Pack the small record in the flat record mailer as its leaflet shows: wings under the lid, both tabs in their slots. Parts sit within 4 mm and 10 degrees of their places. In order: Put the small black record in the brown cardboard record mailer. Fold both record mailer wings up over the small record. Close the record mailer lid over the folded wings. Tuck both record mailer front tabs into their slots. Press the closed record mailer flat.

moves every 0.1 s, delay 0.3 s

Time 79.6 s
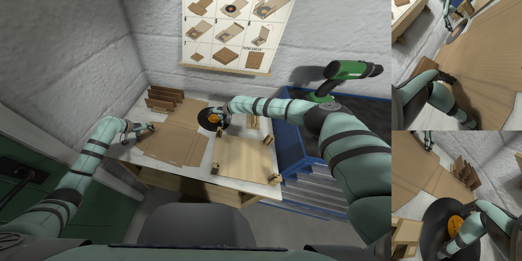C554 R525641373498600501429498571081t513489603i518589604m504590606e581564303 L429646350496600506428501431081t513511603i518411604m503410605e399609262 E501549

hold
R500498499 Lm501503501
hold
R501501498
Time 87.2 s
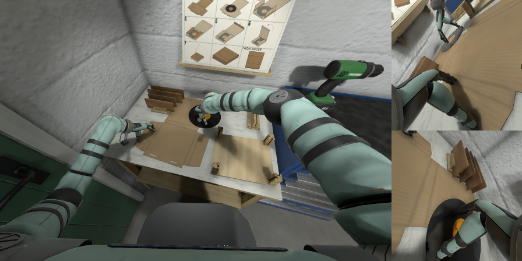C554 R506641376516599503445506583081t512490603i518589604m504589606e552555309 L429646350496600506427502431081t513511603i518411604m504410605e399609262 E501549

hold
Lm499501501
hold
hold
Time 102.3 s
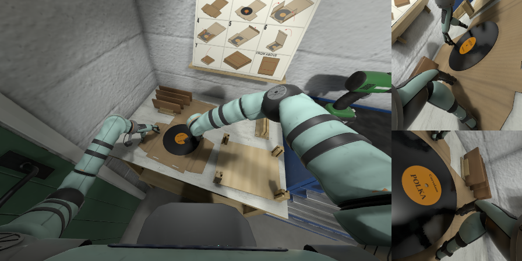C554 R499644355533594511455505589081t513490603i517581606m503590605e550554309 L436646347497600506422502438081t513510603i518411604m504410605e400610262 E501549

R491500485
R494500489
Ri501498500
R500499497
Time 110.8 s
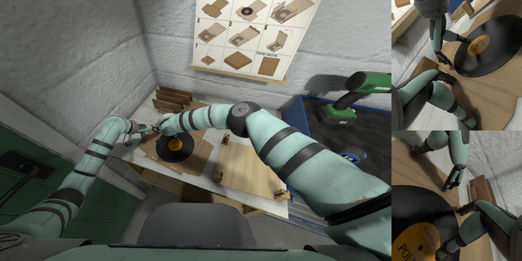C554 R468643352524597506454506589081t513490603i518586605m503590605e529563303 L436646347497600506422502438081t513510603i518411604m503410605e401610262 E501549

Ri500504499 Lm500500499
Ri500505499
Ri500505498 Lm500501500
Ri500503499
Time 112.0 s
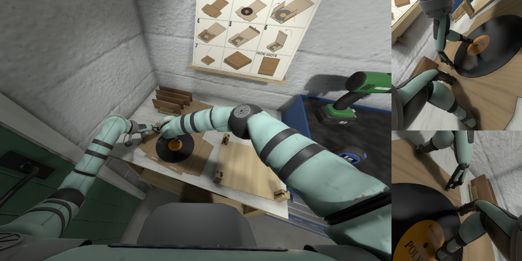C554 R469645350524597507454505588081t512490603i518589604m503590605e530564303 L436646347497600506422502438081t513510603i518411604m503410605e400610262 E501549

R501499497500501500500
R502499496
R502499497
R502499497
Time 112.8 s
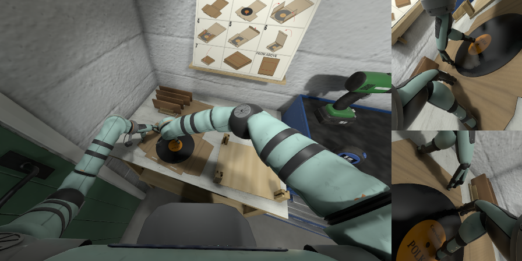C554 R469645349524597507455505589081t512490603i518591604m503590605e530564303 L436646348498600507422502438081t513510603i518411604m503410606e400610262 E501549

Lt500500501
hold
R501498500
R500495501
R500489501 L501497499
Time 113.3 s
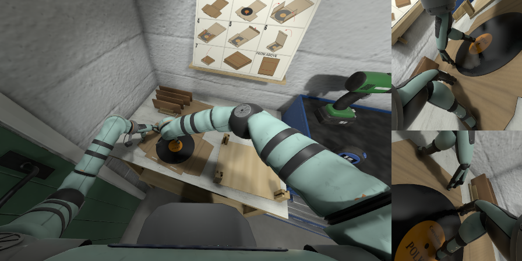C554 R469645349524597507455505589081t512490603i518589604m503590605e530563303 L436646348498600507422502438081t513511602i518411604m504410605e400610262 E501549

R501480500i500501500 L501490499
R510479493500499502500 L501486501500503500500m500500499
R527486482501497506500 L501489505500509498500m499500500
R539493474501495509500 L502493508499514497500
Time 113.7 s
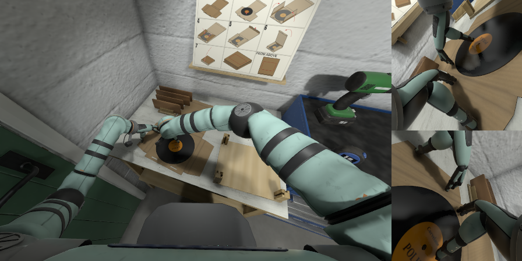C554 R468643349524597506455505589081t512490603i518588604m503590605e530562303 L436646347497600506422502438081t512511603i518411604m504410606e400610262 E501549

R544496471501495510500e558489508 L502493509499515496500
R543497471500495510500e556494503 L502493509500515496500
R542496470500495510500 L501494509500515497500
R542496470500495509500 L500494509500514497500
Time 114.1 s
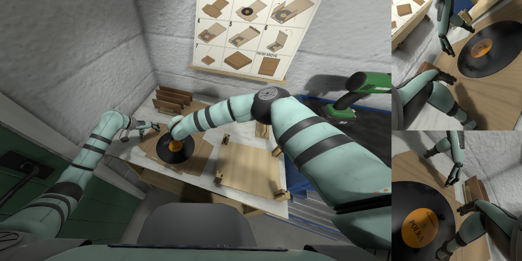C554 R478637343516598509451500587081t512490603i518589604m503590605e547555308 L436642350501600506415504448081t513511603i518411604m504410605e399606267 E501549

R543497471500495509500 L501493510500514496500
R535498476500495508500 L501494509500515496500
R518499487 L502494509500515497500
R505499496 L501495507500511498500
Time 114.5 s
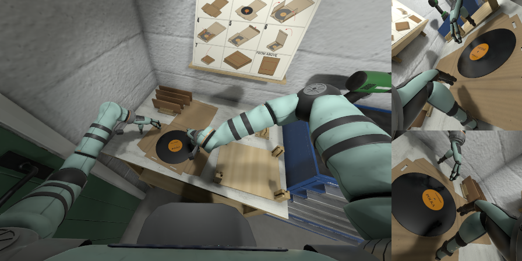C554 R495635330500599511445490583081t512490603i518589604m503590605e572554307 L436639354508600504405509469081t513511603i518411604m503410606e401602275 E501549

L499497503500506499500
hold
hold
hold
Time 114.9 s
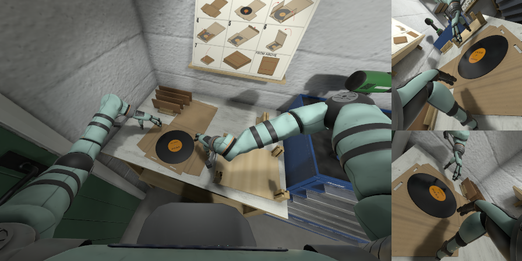C554 R504634324492599511442486580081t512490603i518589604m503590605e584556303 L437637358514599502402514489081t513511603i518411604m503410606e405595285 E501549

hold
Li498500500m500511500
Li497500500m500535491
Li496500500m501548471
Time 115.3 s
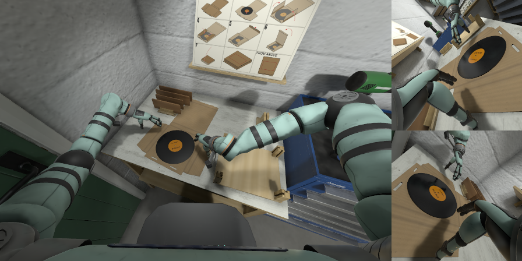C554 R504634324492599511442487580081t512490603i518589604m503590605e585555303 L437637358514599502401514491081t513511603i518411604m503410606e406595286 E501549

Lm502540460
Li498500500m502520467
Lm501505483
Lm500501494
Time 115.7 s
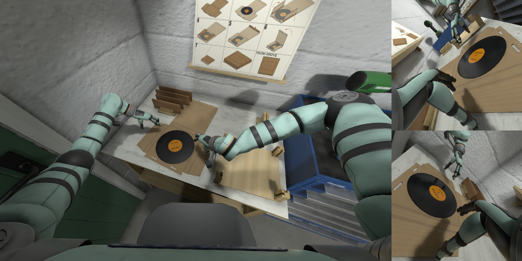C554 R504634324492599511442487580081t512490603i518589604m503590605e585555303 L437637358514599502401514491071t513511603i515411604m504444596e406595286 E501549

hold
Rm500499500 Lm500500499
Ri498500500m500488500
Ri497500500m500466491
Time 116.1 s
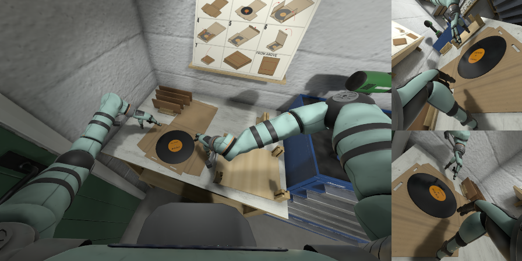C554 R504634324492599511442487580081t512490603i518589604m503590605e585555303 L437637358514599502401514491061t513511603i513411604m505464563e406595286 E501549

Ri496500500m501452471
Rm502461460
Ri498500500m502480467
hold
Rm500499494
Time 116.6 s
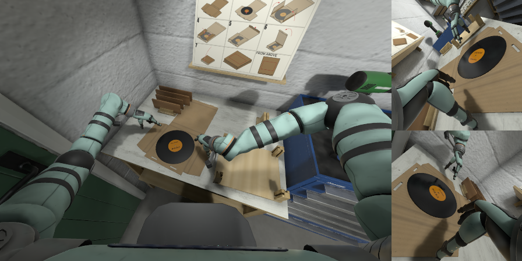C554 R504634324492599511442487580066t512490603i514589604m504547588e585555303 L437637358514599502401514491061t513511603i513411604m505463563e406595286 E501549

hold
R501500499500501501500t500504501i499495501m500500499e499499500 L501499499t500495501i499505501
R503502498500502501500t500508500i499490499 L500501499t500491500i499510499
R505504498500502500500t500511496i500489496 L500501499t500489496i500511496
R505504498500502500500t500513489i500488488 L500502500t500487489i500512488
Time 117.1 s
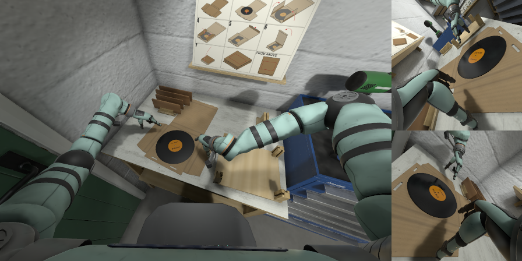C554 R504634324492599511442487580060t513490603i513589604m505537563e585555303 L437637358514599502401514491061t513511603i513411604m505463563e406595286 E501549

R504503498501503500500t500512487i500489488 L500502500t500488487i500511488
R504504497501503500500t500510490i500492491 L500501499t500491491i500508493
R504504497500502500500t500506499i501496500m500500499 L500501499500499500500t500494499i501505500m500500499
R504503498500502500500t500499499i500501499m500500499 L499502499t500501500i500500499
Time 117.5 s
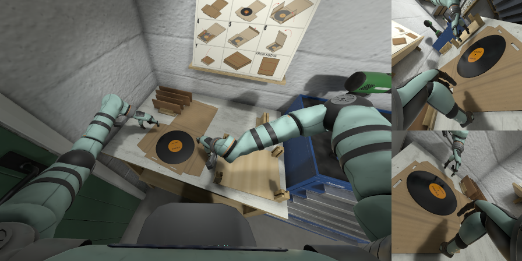C554 R505637324492599511445486582041t513502601i513575600m505537563e586557303 L436639359514599502401514491041t513498600i513425600m505463563e407595287 E501549

R505504498500503500500t500501498i500499499m499500500 L499502499t500500499i500500499
R505504498500503500500m500500501 L500502499500500501500t500490497i501509496m500500498
R504503498500502500500t500502499 L500501500t501480495i503518494m500500497
R504503498500502500500 L500501500t500500499i500499500m500500501
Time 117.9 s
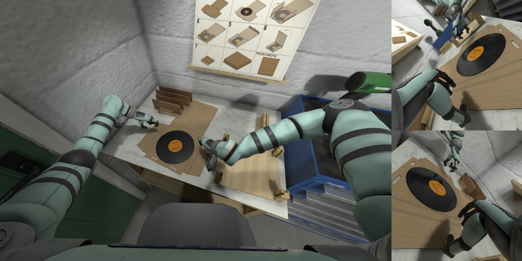C554 R507639324492599512448486584028t513511593i513568593m505537562e587560302 L436641359514599502402514490028t513489593i513433594m505463562e407595287 E501549

R504504498500503500500 L500502499
R504504498500503500500 L499502499
R504503498501502500500 L499501499
R504503497501502500500 L500501499
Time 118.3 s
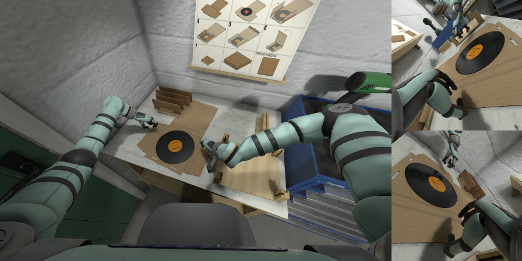C554 R509641323493599512451486586027t513512591i513567591m505537563e588563301 L436642359514599501401514490011t513477590i515444589m505463560e408595287 E501549

R504504497500503500500 L500502499
R505504498500503500500 L500502500
R504503498500502500500
L500499499
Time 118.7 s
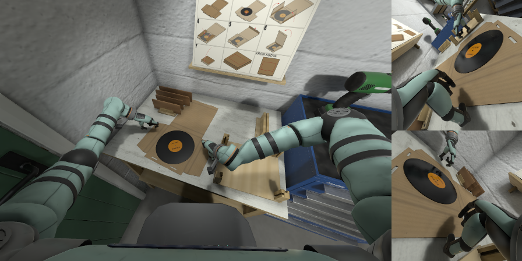C554 R511643323493599513455485588027t513512591i513567591m505537563e589565300 L435644359514599501401514490027t513488591i513434592m505463562e408595288 E501549

hold
hold
hold
hold
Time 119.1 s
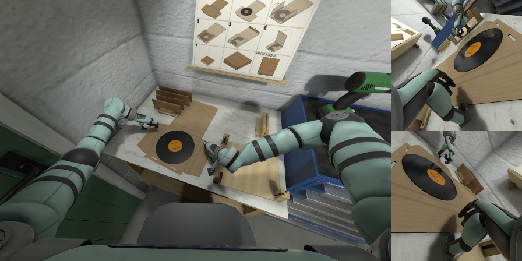C554 R512645322494599513457486589027t513512591i513567591m505537563e589567299 L435645360513599501401514490027t513488591i513433592m505463562e409595288 E501549

R500504500e496501502 L502504498
R500510500 L502509498
R500509500 L501509498
R500506499 L501506499
R500503499 L501502499
hold
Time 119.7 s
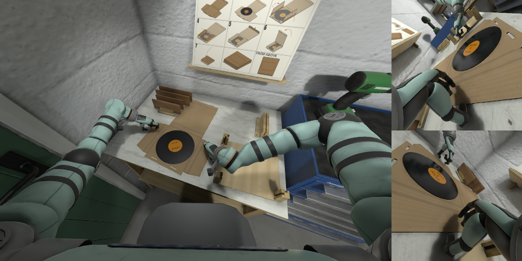C554 R512647322494599513457486589027t513512591i513567591m505537563e588568299 L435647360514599501401514490027t513488591i513433592m505463562e410595288 E501549

Rt501499500
hold
hold
R498502501 L504500497
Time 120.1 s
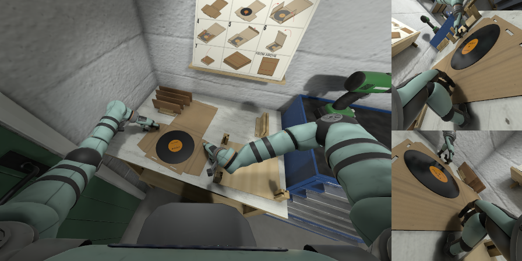C554 R512649323494599513457486589026t512513591i513567591m505537563e588569300 L435649360513599502401513490027t513488591i513433592m505463562e411595289 E501549

R495501502t502499500 L507500496
R494501502 L506500496
R495501502 L505500497
hold
Rt506501500 L504500498t503498499
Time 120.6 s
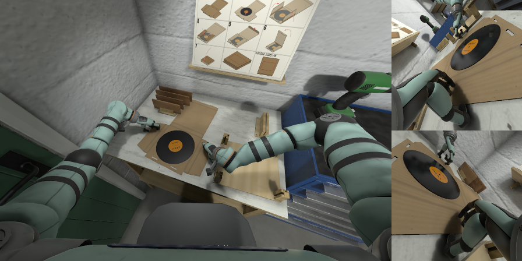C554 R510649324494599512457486589027t512512590i513567591m505537563e587569300 L437649359513599502401513490027t512488591i513433592m505463562e410596288 E501549

R498497501 L503497498
R498493501t507502500 L503493498t504497499
R497489501501500501500t507503499 L504489498t505496499
R496486500501499501500e498490504 L504486497t505496498
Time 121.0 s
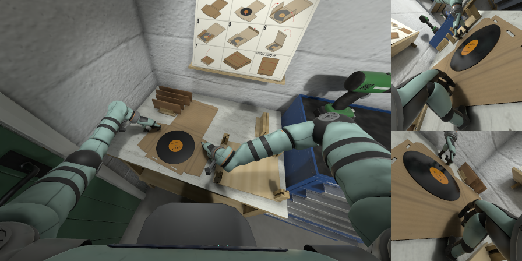C554 R510649324494599512457486589029t510510591i513567591m505537563e586569300 L437649359513599502401513490029t510490591i513433592m505463562e410596288 E501549

R495486501501497500500t507505498 L505486495500501500500t506495498
R493487501500496500500 L507487495
R492487502500496501500t507506497 L509488496499501499500t507495497
R491488503500497501500t505504498 L509490495t505496498
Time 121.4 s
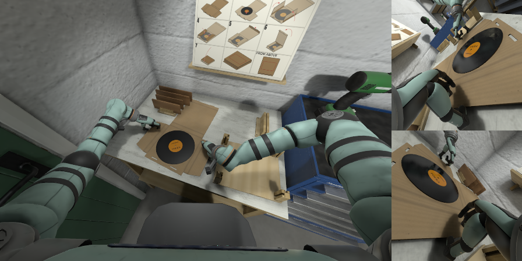C554 R510645323494599513456486589030t511509592i513567591m505537563e587566300 L438645358513599502401513490029t510490592i513433592m505463562e408596286 E501549

R492489503500497500500t498500500 L507489495t499501500
R493490503t496498501 L507490495500501500500t497503501
R495493501500499500500t496498501 L506493496t497503501
R497496500 L503496497
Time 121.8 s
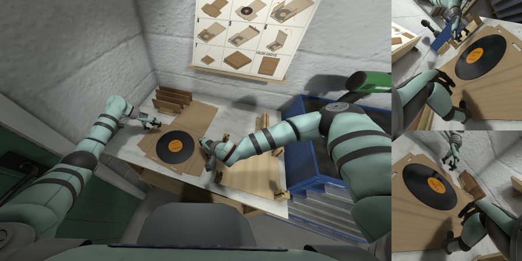C554 R506640324492599512450486586025t518514589i513567591m505537563e586562302 L440640357513599501401513492024t517485589i513433592m505463562e407597286 E501549

L502497498
R502499499 L500498500
R509499495 L492499503
R515499492e512497495 L486499506
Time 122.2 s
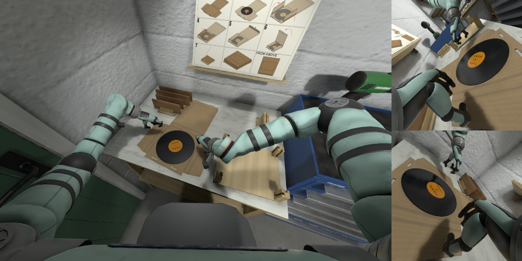C554 R504638326493599512449486585027t514512590i513567591m505537563e584560303 L443638356513599501401513493027t514488590i513433592m505463562e407597285 E501549

R511499493 L490498504
L497498500501500500500
hold
hold
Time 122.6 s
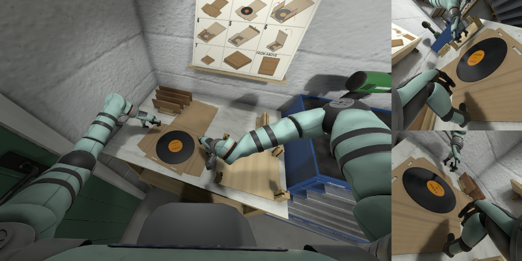C554 R507638324492599512449486585027t513512591i513567591m505537563e587559302 L439638357513599500401513493027t514488590i513433592m505463562e407595286 E501549

L501498499
hold
R504504498500503500500 L498503500500499500500
R510513496500508500500 L494513502500498500500
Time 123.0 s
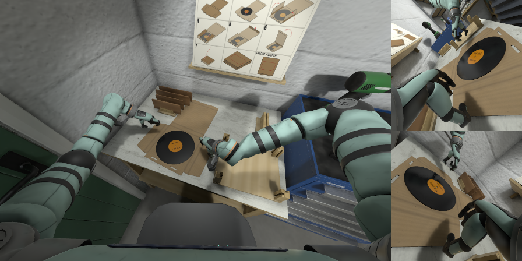C554 R508638324492599512449486585027t513512591i513567591m505537563e588559301 L438638358513599501401514493027t514488590i513433592m505463562e407595286 E501549

R511519495501509500500 L493519503500498500500
R507520496 L496520502
R503517498e496512499 L499516500
R501511499e495506501 L500510499
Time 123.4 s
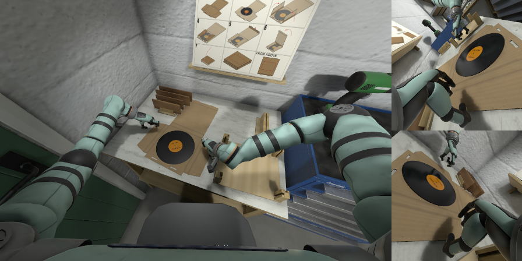C554 R511642323493599512455486588027t513512591i513567591m505537563e588563300 L437642359514599501401514491027t514488590i513433592m505463562e408595287 E501549

R500506499e497504500 L500505499
Re497502500 L500501498
hold
L500501499
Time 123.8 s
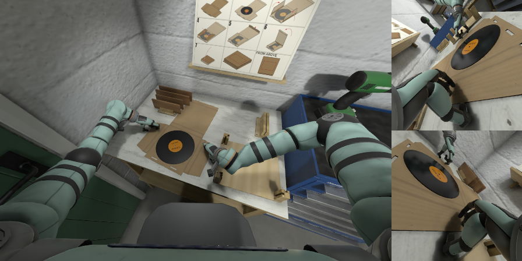C554 R512648322494599513457485589027t513512590i513567591m505537563e588569299 L436649359514599501401514491027t514488590i513433592m505463562e410595289 E501549

R500502500500500500500t501498500
hold
Rt501498501
R499501501 L502501498t501500501
R496501502 L505500497
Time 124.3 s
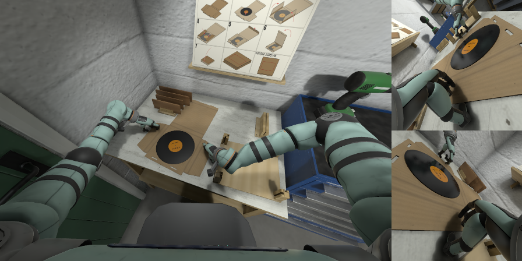C554 R512649323494599512457486589026t512513590i513567591m505537563e587568300 L436649360513599501401513491027t513488590i513433592m505463562e411595290 E501549

R495501503t502498501 L507500496
R496501503 L506500497
R497501502
Rt504500500
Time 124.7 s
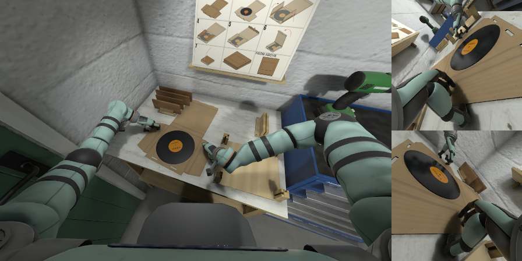C554 R511649323494599512457486589027t511512591i513567591m505537563e586568300 L437649359513599501401513491027t513488591i513433592m505463562e411595289 E501549

R498502501t505501500 L503501498
Rt505502500
Rt506502499
R498501501t506503499 L503500499t504498499
R497499501t507503499 L504499499500499499500t504497499
R497497502t507503499 L504497498
R497495502t507504499 L503495498t504496499
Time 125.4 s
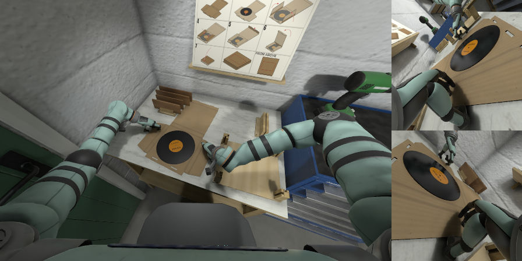C554 R510649324495599512457487589029t511510591i513567591m505537563e586568301 L437649359513599501401513491028t511489591i513433592m505463562e410596288 E501549

R497494501t507504499 L503494498
R497492500t507505498 L504493497t505495498
R497493500 L504493497
R497495500t507506497 Lt506494497
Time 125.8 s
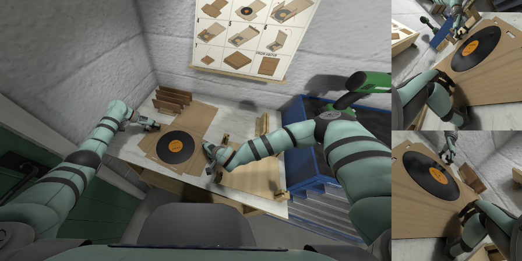C554 R510648323494599512456487589029t512510592i513567591m505537563e586568300 L437648358513599501401513491029t511490592i513433592m505463562e410596287 E501549

Rt507506497
hold
Rt507506497 Lt507494496
R496496501 L506497497t507494496
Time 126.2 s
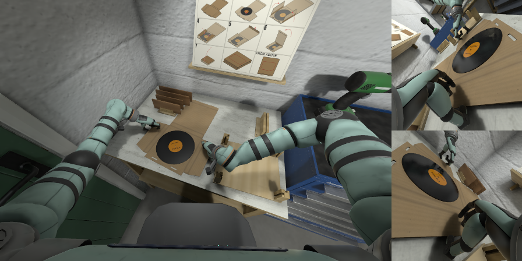C554 R510646323494599513456486589028t512511592i513567591m505537563e586567300 L437646359513599502401513491029t511490592i513433592m505463562e409596287 E501549

R495492502500500500500t508506496 L507494496t507494496
R494489502500498500500 L508492496499500499500
R492488503501497501500 L509490495499501499500
R491488504501497501500t508506496 L511490495t508494496
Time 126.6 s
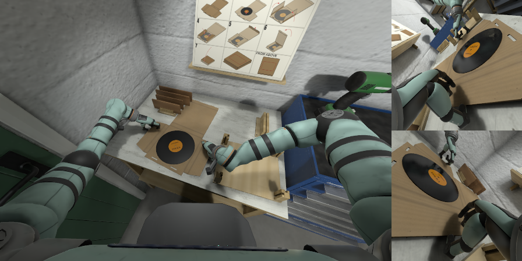C554 R510646323494599512456487589028t512511592i513567591m505537563e587567300 L437645358513599501401513491028t512489591i513433592m505463562e409596287 E501549

R489488504501497501500t508506496 L512491494500500499500t508494496
R488490505500497501500 L512493494500500499500
R487492506500498500500t508505497 L512495494t507496497
R488494506501499500500t507502497 L510498495499500499500t505499498
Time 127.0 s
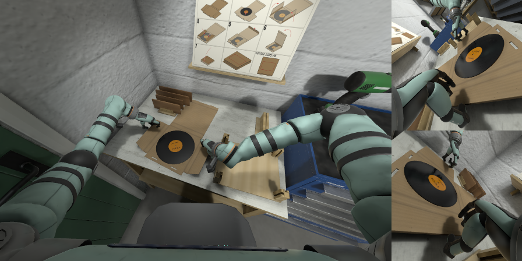C554 R508641324494599512451486586027t512512591i513567591m505537563e587563302 L438640358513599501401513493026t512488590i513433592m505463562e407596287 E501549

R491497504t505500499 L506500497t503502500
Rt504497500 L503501497t502504501
Rt503496501 Lt500505501
Rt502494501 Lt500506501
